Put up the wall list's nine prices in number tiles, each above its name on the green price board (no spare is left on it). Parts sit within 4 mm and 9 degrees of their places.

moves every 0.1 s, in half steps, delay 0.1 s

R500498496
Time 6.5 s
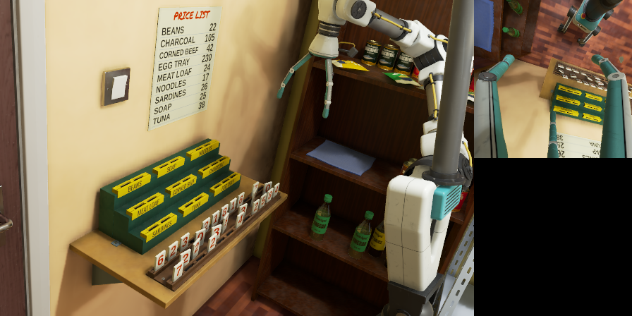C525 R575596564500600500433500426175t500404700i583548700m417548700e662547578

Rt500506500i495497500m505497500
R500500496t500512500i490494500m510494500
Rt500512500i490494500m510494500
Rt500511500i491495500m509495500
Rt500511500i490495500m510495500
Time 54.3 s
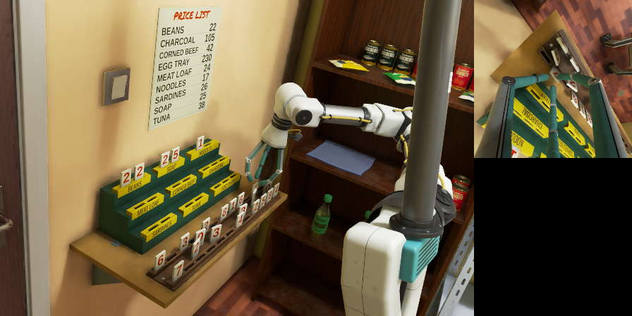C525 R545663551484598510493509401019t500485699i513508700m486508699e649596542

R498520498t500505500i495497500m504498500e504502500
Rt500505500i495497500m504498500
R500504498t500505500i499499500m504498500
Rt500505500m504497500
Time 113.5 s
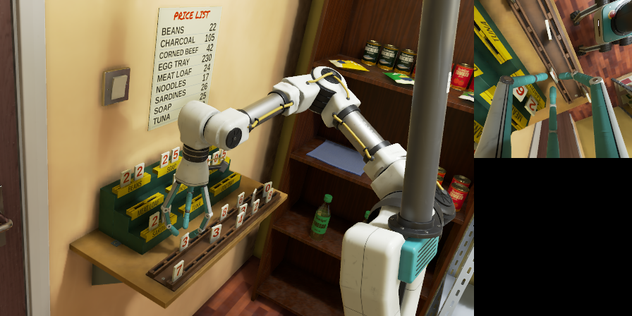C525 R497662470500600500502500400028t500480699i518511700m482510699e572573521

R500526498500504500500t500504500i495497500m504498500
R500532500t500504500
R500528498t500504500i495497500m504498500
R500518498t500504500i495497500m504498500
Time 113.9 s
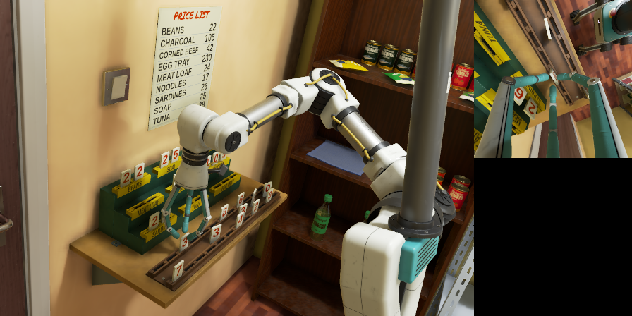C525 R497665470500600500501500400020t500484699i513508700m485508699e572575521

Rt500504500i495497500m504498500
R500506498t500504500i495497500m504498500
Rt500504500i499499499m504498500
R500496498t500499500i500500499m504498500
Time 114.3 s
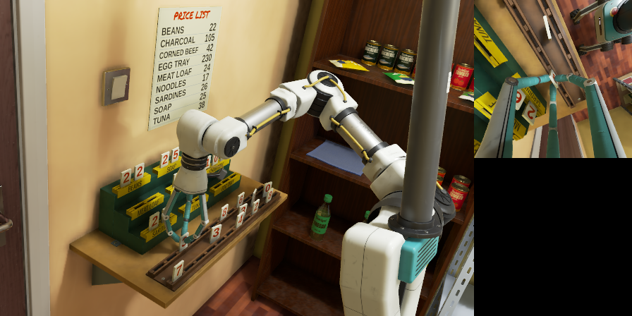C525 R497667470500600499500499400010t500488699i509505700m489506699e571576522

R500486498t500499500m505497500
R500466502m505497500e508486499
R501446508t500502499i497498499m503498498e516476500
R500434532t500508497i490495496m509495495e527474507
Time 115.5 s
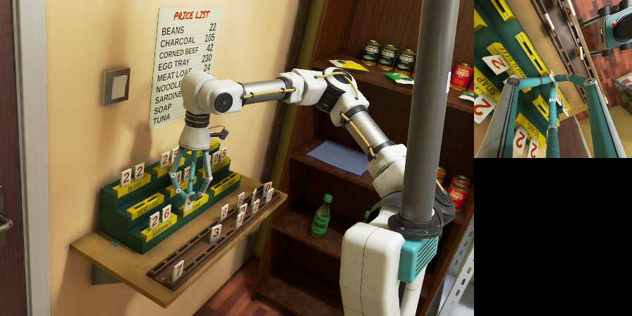C525 R496651497503600497500497400002t500493698i508504699m495502698e581574527

R501510540
R500512516
hold
hold
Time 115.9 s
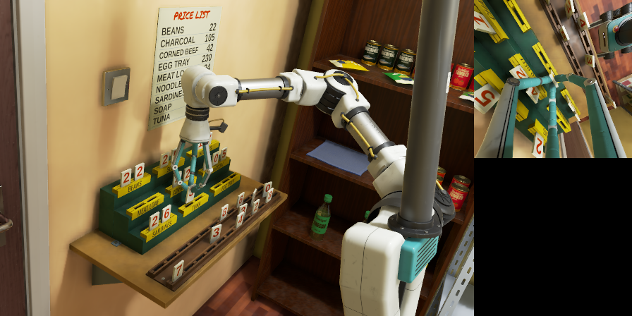C525 R496652505505600497500497400002t500493698i508504699m495502698e582576529

hold
hold
R500502496504498498500
R497506494506496495500
R497512494507496495500
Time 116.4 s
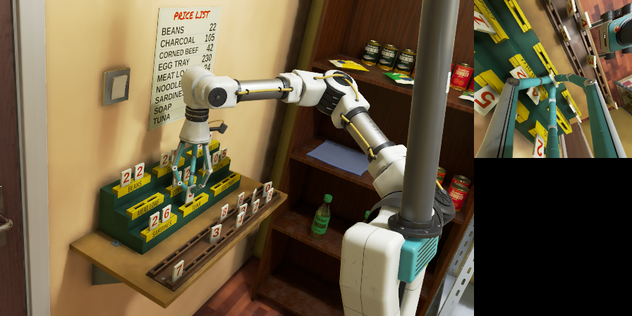C525 R496652506505600497500497400002t500493698i508504699m495502698e582576529

R498518496
R500518496
R502518498
R500512496500500500500
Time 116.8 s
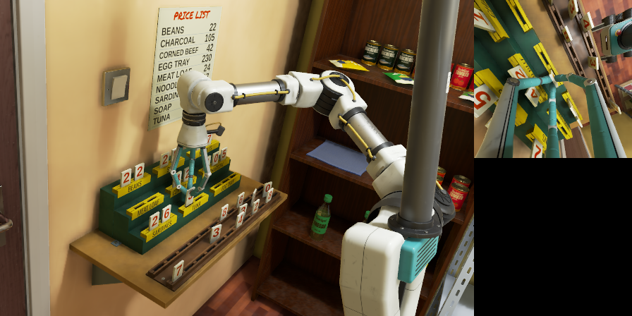C525 R496655506507600500501500400002t500493698i508504699m495501698e580577528

Rm516494493
hold
hold
hold
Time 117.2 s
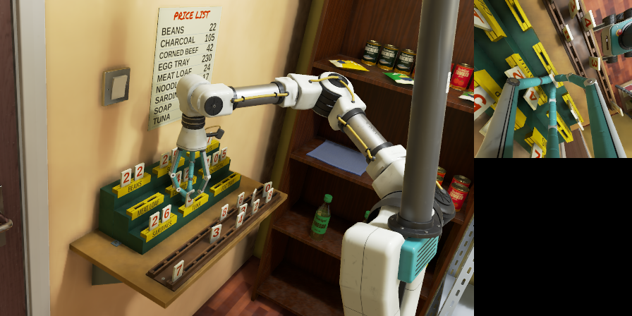C525 R496657506507600500501500400002t500493698i509504699m495502698e580577528

Rt500505498i491495497m508497497
R502500498t500499500i500500501m500500501
R502502498i501500500m499500500
Rt500499500i501501499m499501499
R500500498t500498500i501501499m499501499
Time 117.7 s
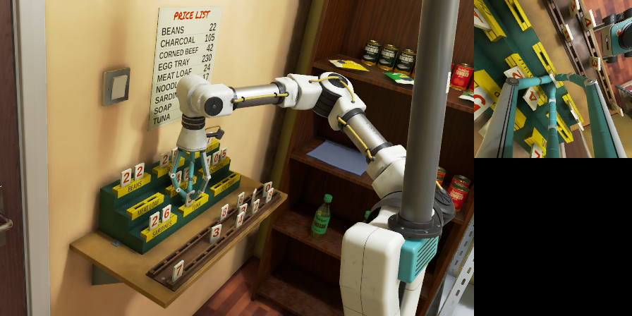C525 R496657506507600500501500400006t500491698i511505700m493502699e580578528

R500496498t500497500i502501500m498502500
R500484498t500490501i507504500m491506501
R502470498i506504500m491506501
R504446498t500494501m493505501e505478493
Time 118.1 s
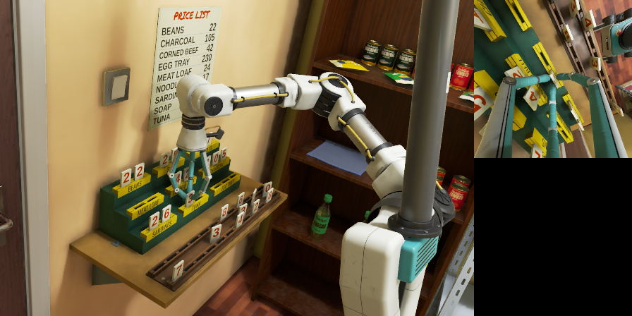C525 R496657506507600500501500400019t500484699i515508699m487506699e580578528

R512430499e513468492
R543442505500500502500t500499500e543474509
R578470513500500504500t500499500m499501500e582488533
R605514518499502506500e609510552
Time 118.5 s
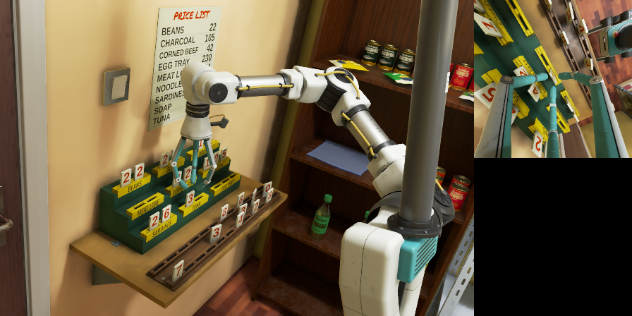C525 R498648506506600501501500400027t500480699i517510699m483510699e582573527

R615550523499502508500e622528558
R607566520499502508500e613534553
R592568514499502506500
R565558507498502504500
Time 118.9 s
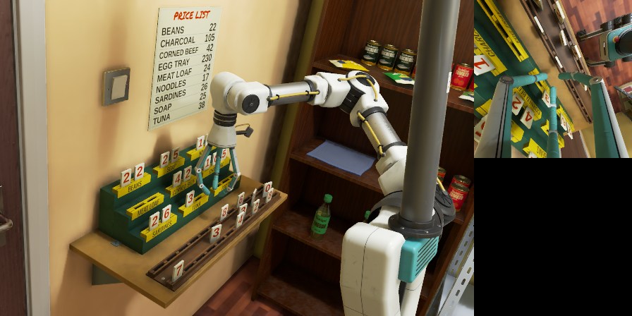C525 R514654510502600500500500400028t500480699i517510699m482510699e599575535

R540544501
R520528498
hold
R502504498
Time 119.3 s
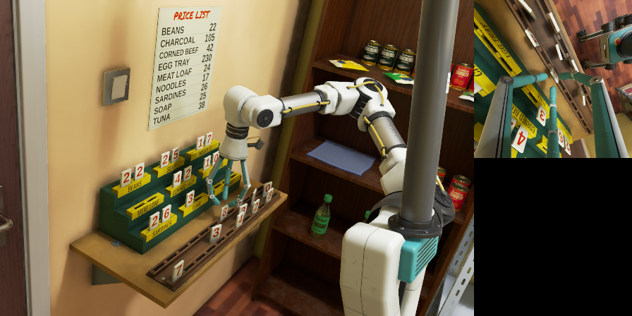C525 R521661511501600499500499400028t500480699i517510699m482510699e607579539

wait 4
R500498498
hold
hold
R498510498t500504500i496498500m504498500
R498522498
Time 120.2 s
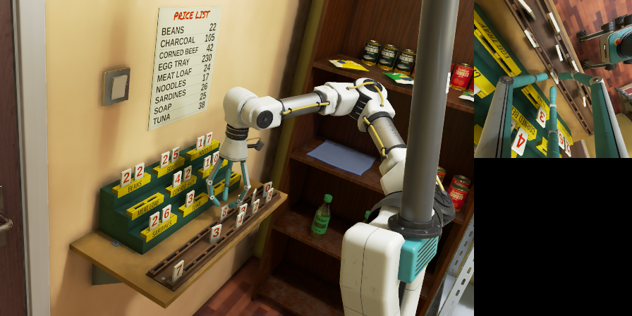C525 R521662511501600499500499400028t500480699i517510699m482510699e608580539

R498528498t500504500i496498500m504498500
R500524496t500504500i496498500m504498500
R500516496t500504500i496498500m504498500
R502508496t500504500i496498500m504497500
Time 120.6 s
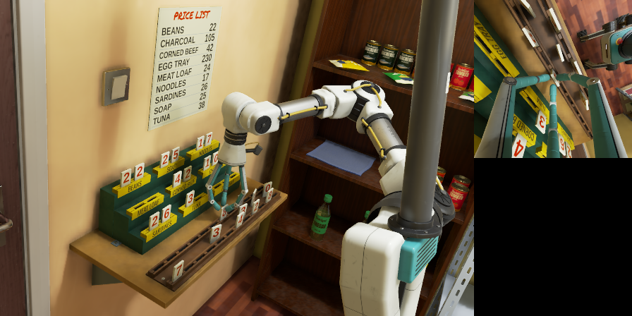C525 R521666511501600499500499400015t500486699i512507699m488507699e607582540

R500504498t500504500i496498500m504497500
Rt500504500i496498500m504498500
R500492498t500505500i501500500m505498500
R500480498t500499500m505497500
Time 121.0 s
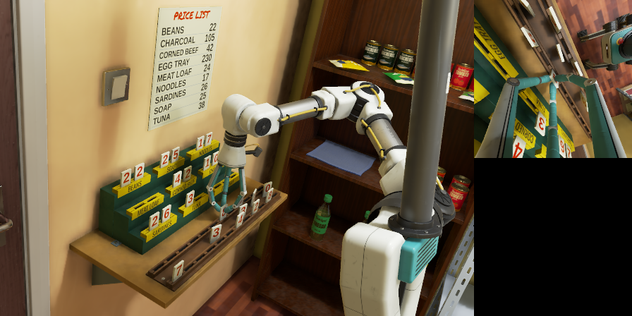C525 R521667511501600499500499400007t500490700i509506700m491505700e607582540

R494458499m506497500e501480494
R484436502t500504499i495497498m504498498e495468489
R455420509500500498500t500510497i488494496m510495495
R425418517498500496500t500514495i482491493m515492492
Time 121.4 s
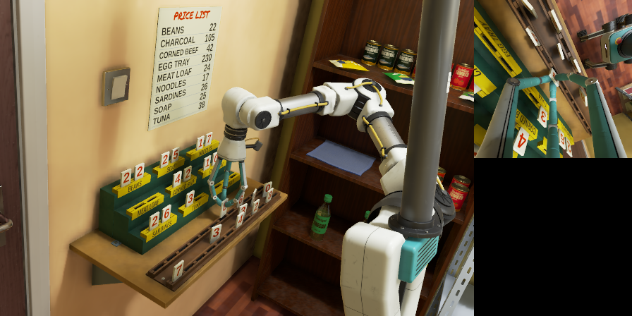C525 R520661512501600499500499400004t500492699i511505699m495503700e607580539

R404432523497500494500t500513495i481490492m516491492
R400450522497500494500
R423478515497500494500
R449496510
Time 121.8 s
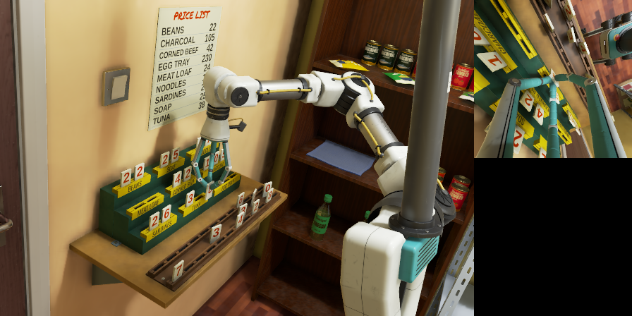C525 R505651515504600498500498400001t500494698i510504699m496502699e593576534

R474506505
R490506501
hold
hold
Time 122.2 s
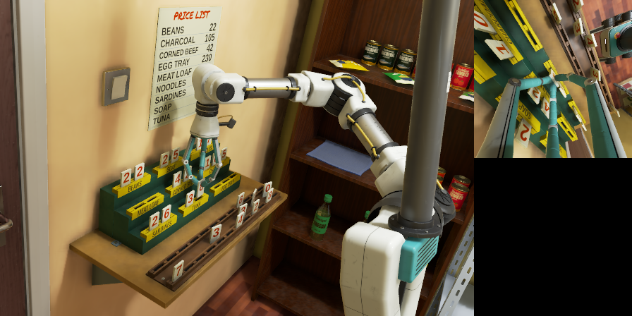C525 R502652516505600497500497400001t500494698i510504699m496502699e589577533

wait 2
R500502496504504502500
R499506494506508503500e504494500
R499512494
R500516496
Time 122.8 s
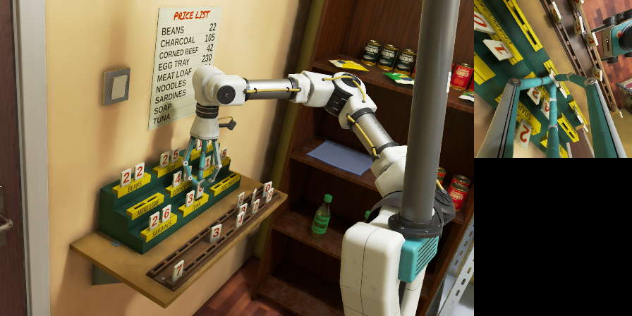C525 R502653516504600499498499400001t500494698i510504699m496502699e589577533

R500518498
R502516498
R502512496
hold
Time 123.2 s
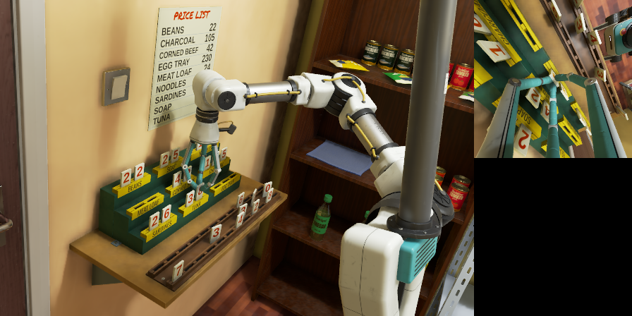C525 R501656516503600500496500400001t500494698i510504699m496502699e590577533

hold
hold
R500498498
hold
Ri482491493
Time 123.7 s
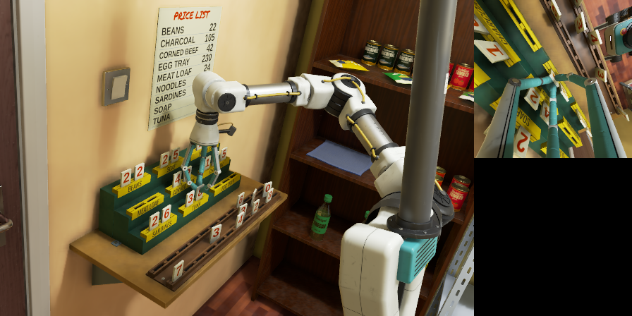C525 R501656516503600500496500400001t500494698i510504699m496502699e590578533

Rt500505497i488494495m508495495
R500500496t500494500i499501499m496502499
Rt500486501i507505500m488507500
R500502496t500486502i508506501m487509502
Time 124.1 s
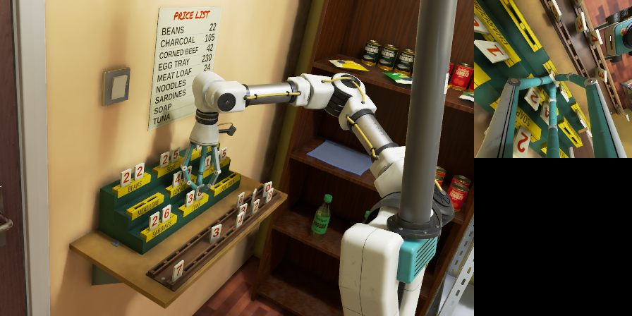C525 R501657516503600500496500400003t500493698i510505699m495502698e590578533

R500500498i508505501m490507502
R502496498t500498500i503502500
R502486498m499500500
R502474498
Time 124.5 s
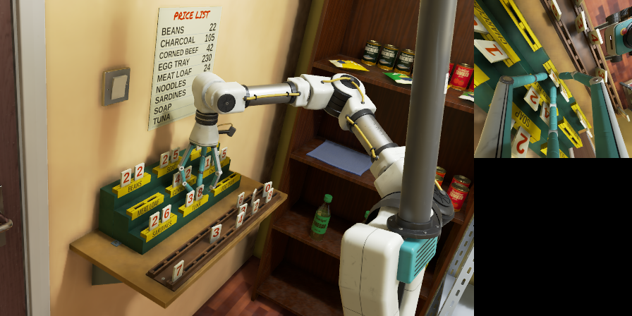C525 R501657516503600500496500400029t500479700i518511700m482511700e589578533

R506454497
R516438500e516474498
R545436507e545474505
R578446513500498502500e576478517
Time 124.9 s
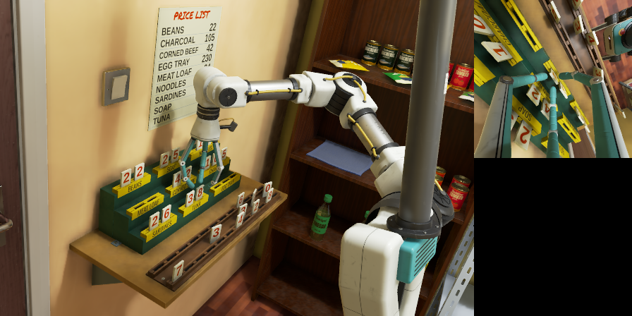C525 R503651516503600500496500400029t500480699i518511699m482510700e592575533

R609472518
R628498524500498502500
R634514525500498502500
R636522525500496502500e638530530
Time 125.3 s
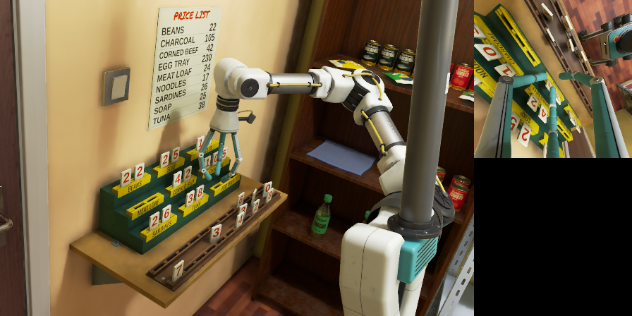C525 R515646519502600500497500400029t500480699i518511699m482510700e605574536

R632532523
R623542520500496500500
R598556515500498500500
R569562508
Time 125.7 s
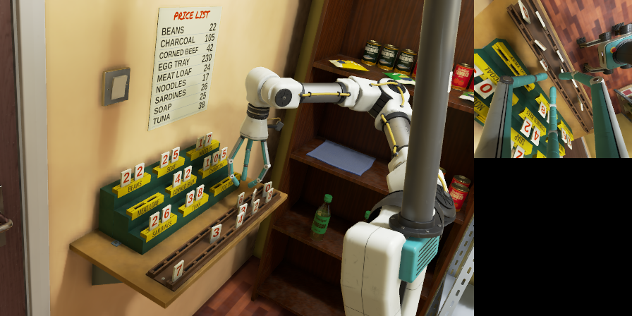C525 R535651523500600500499500400029t500480699i518511699m482510700e625579541

R539556504
R518544500
R508528497
hold
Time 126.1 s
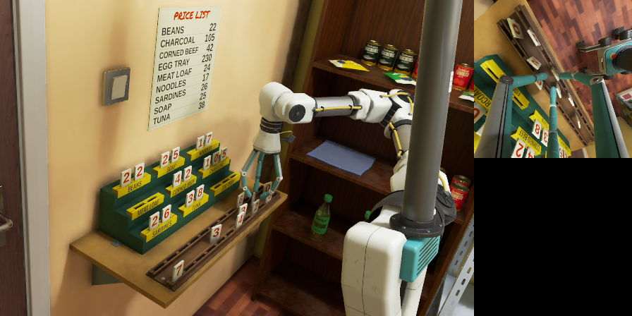C525 R544660525500600500499500400029t500480699i518511699m482510700e634585542

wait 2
R500498498
hold
R500500498t500502500i498499500m503498499
R500510496t500504500i496498500m505497499
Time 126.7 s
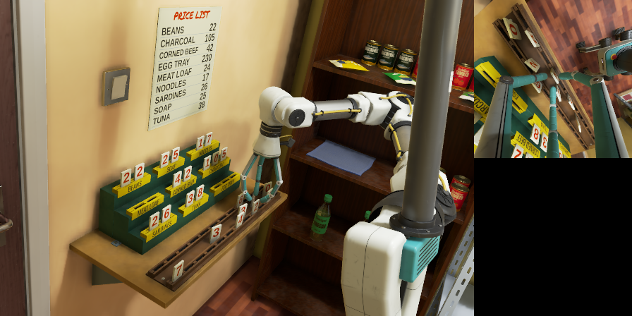C525 R544662525500600500499500400028t500480699i518510699m482510700e634586543

R500524496t500504500i496498500m505498500e500506502
R500528496t500504500i496498500m504498500
R500524498t500504500i496498500m504498500
R500516498t500504500i496498500m504498500
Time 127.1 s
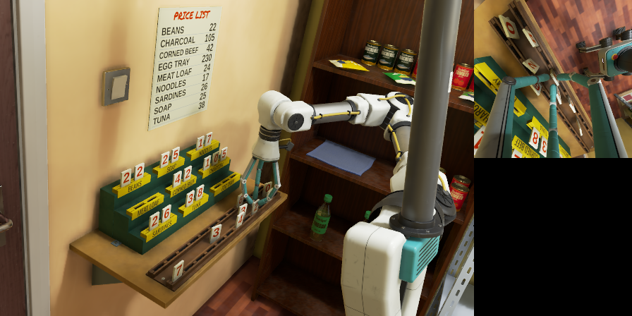C525 R544665525501600500499500400017t500485699i513508699m488507699e634586543

Rt500504500i496498500m504498500
R500506496t500504500i496497500m504498500
R500502496t500504500i496497500m504498500
R502492496t500504500i501500500m504498500
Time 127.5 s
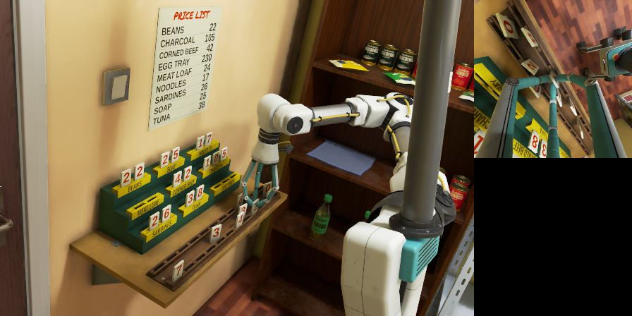C525 R544667525500600500499500400008t500490699i509506700m492505699e634587543

R500480498t500505500m501500500
R496456500t500505500
R484432504t500502500i498499500m501499500
R456418517t500504498i492494497m508495497
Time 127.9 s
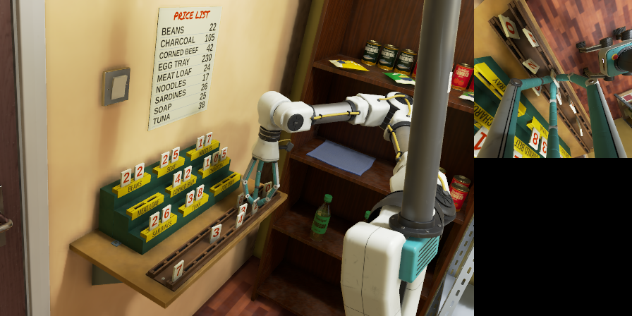C525 R544664525500600500499500400006t500494700i511507700m493504700e634586543

R423418531498500496500t500509496i485490494m514492494e424460491
R393434547t500513494i482489492m517490492e394464490
R373452553497500494500e370470487
R373468553497498494500t500513495i483489492m517491492e369484483
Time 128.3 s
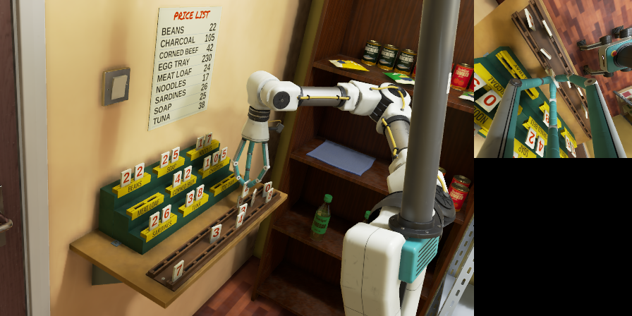C525 R533653530502600498499498400001t500495699i509506699m495502699e625581542

R386482545t500512495e381498484
R417500534e414506488
R448512520500500500500
R477512509
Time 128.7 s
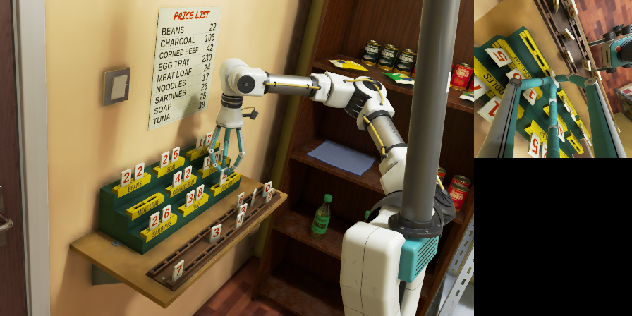C525 R516651537505600497500497400001t500495698i509506699m496503699e607579539

hold
hold
R500500498
hold
hold
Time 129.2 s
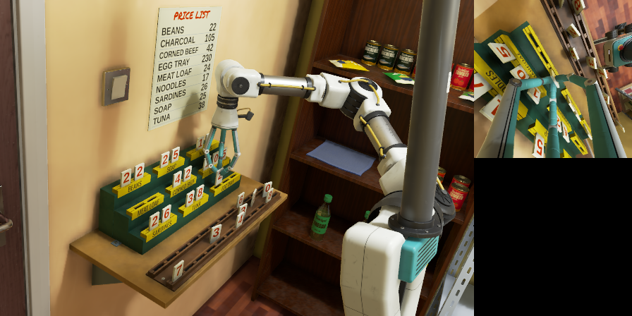C525 R514652538504600497500497400001t500495698i509506699m496503699e604579538

R500502500496498502500
R500506504491496505500
R502512504491496505500
R502516502
R502518498
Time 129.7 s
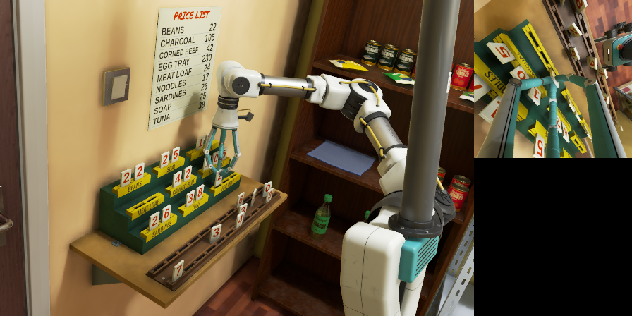C525 R514653538503600494501494400001t500495698i509506699m496503699e605581539

R500516496
R500512496
hold
hold
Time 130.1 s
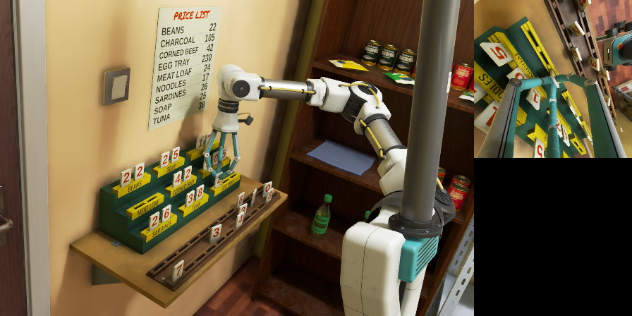C525 R514656538502600493502492400001t500495698i509506699m496503699e605583540

hold
hold
R500500498t500506498i491494497m508495497
Rt500500501i500500501m500500501
R502502498t500499500i501500500m499501500
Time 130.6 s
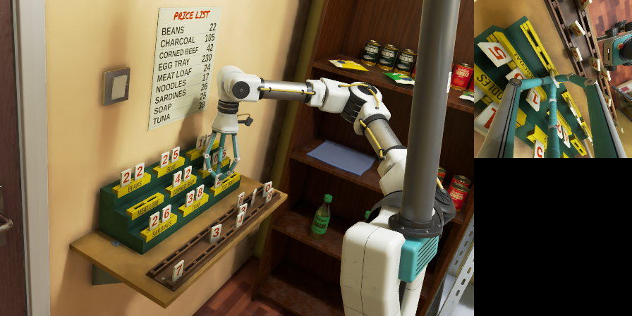C525 R514657538502600493502492400003t500494699i510506700m495503699e605583540

Rt500499499i501501499m499501499
Rt500498499i501501499m499501499
R500496498t500497500i502501500m498501500
R500484498t500490501i507503500m492505501
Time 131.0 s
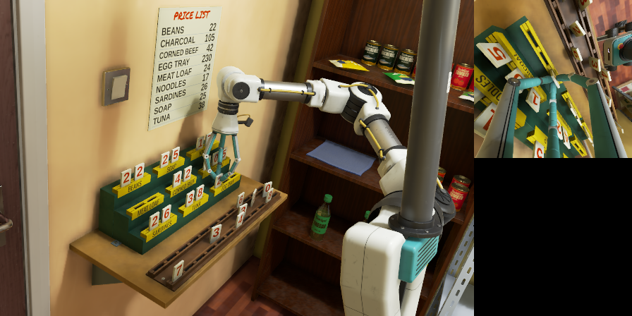C525 R515657538502600493502492400007t500492698i512508699m493504699e605583540

R500468496t500488501i508504500m490506501
R503442494i505502500e499476492
R510424485i501500500e505466489
R533440458502506500500i499499500m498501500e530466495
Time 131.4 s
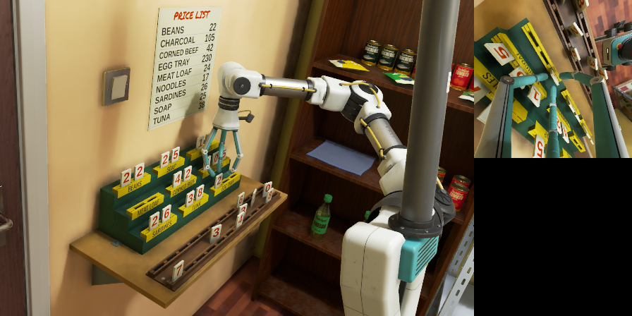C525 R515652538502600493502492400028t500480699i519511700m483509700e605582540

R558472429506514501500
R580518408508522501500
R587550401508524501500
R580566406508524501500e568518512
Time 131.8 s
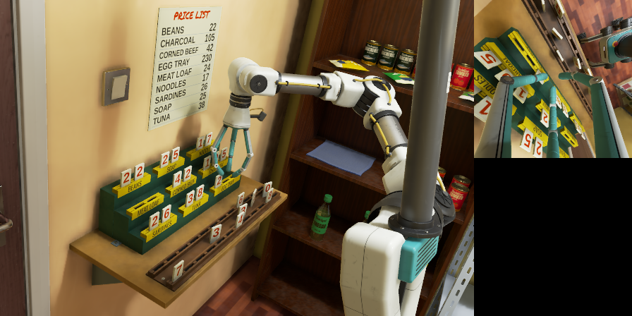C525 R523649529501600496495496400028t500480700i518510699m482510700e612577539

R569568418506522501500e549514508
R549556438504516500500e531514506
R532544460502510500500e521514506
R516528478
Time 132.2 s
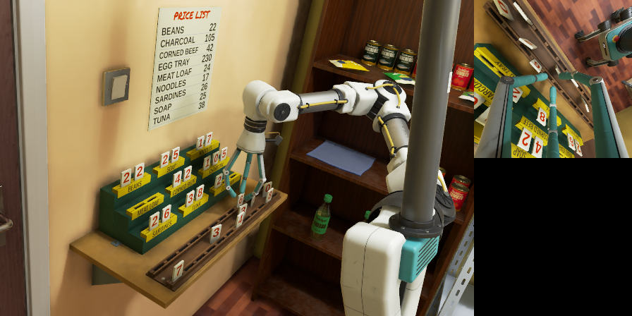C525 R533659518500600499484499401028t500480700i518510699m482510700e621579541

R507516489
hold
hold
hold
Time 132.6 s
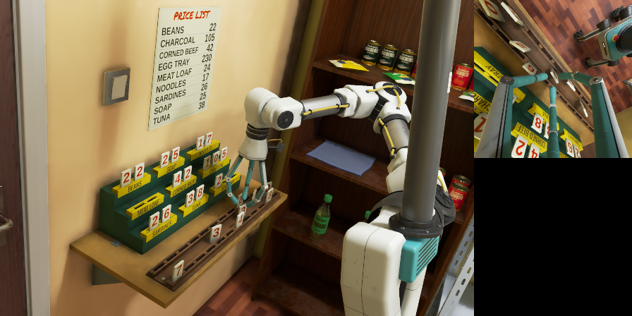C525 R534662516500600499483499402028t500480700i518510699m482510700e622580541

hold
R500510498t500503500i498499500m503498500
R500524498t500505500i496498500m505497500
R502530498t500505500i496498500
R502526498t500505500i496498500m505497500
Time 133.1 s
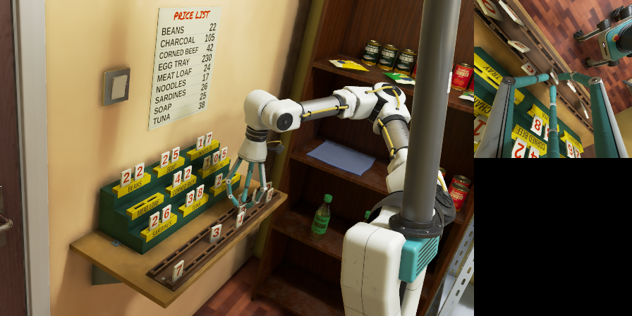C525 R534665516500600499483499402019t500485699i514508699m486508700e622582542

R500516496t500505500i496498500m505497500
R500508496t500505500i496498500m505497500
R500506496t500505500i496497500m505497500
Rt500505500i496497500m505497500
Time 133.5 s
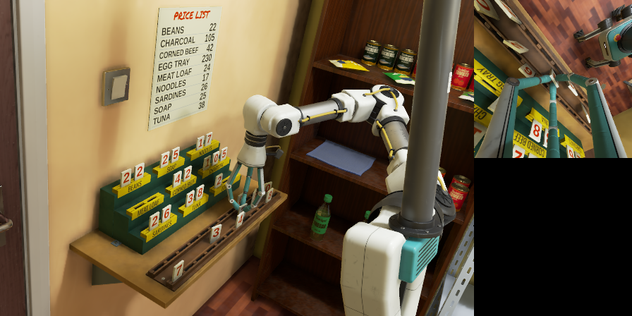C525 R534667516500600499483499402008t500490700i510506700m492505700e622583542

R502494498t500505500i500499500m505497500
R500482498t500503499i495498498m504498498
R500464500t500507497i488493495m510495495
R496442504502498500500t500512495i481489492m516492492
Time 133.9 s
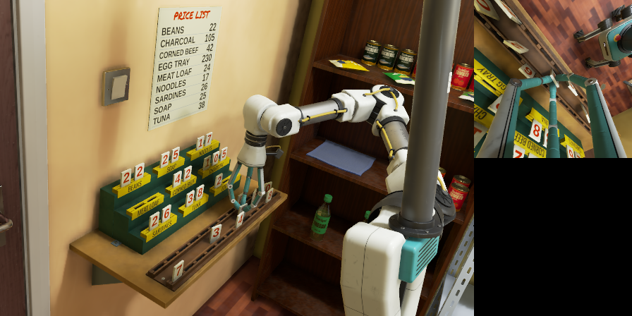C525 R534666516500600499483499402004t500493700i510506700m494503700e622583542

R490424521500496500500t500513495i481489492m517492492e503470490
R479414543500492498500t500513495i481488492
R466424574498488496500m517492493
R455442598498484496500i483489492
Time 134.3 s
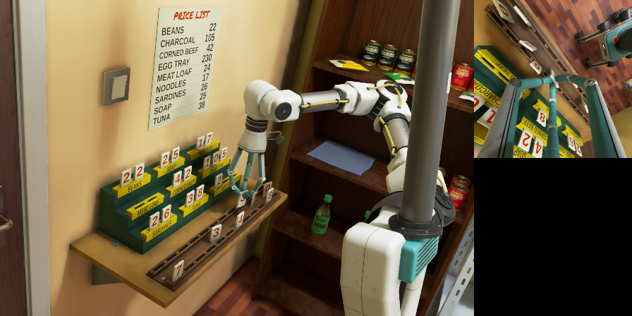C525 R533656520501600499485499401001t500495699i508505699m495502699e622579541

R449464615498482496500
R447478619498482496500e446510500
R452488610500484496500e445510498
R460496593500486496500e449512498
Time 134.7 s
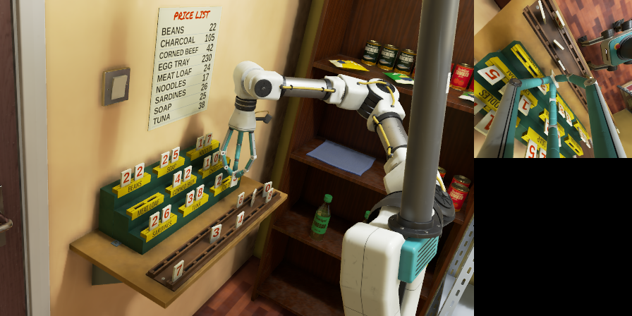C525 R525650537503600497494497400001t500495699i509505699m495502699e616579540

R473508565500490498500e464516500
R484516538i482488492m517493492e476518503
R492514517e488510501
R496508504e492506501
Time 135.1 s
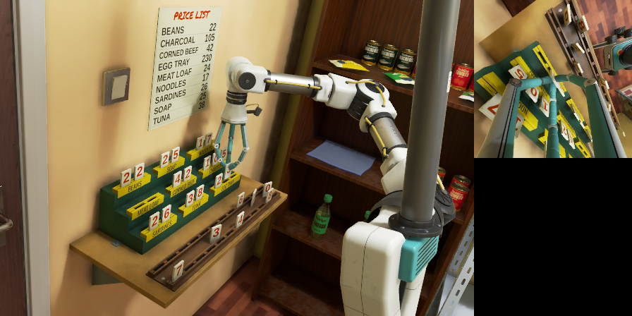C525 R521652547505600496499496400001t500495699i509505699m495502699e609581540

Re498502500
hold
Rm517494493
hold
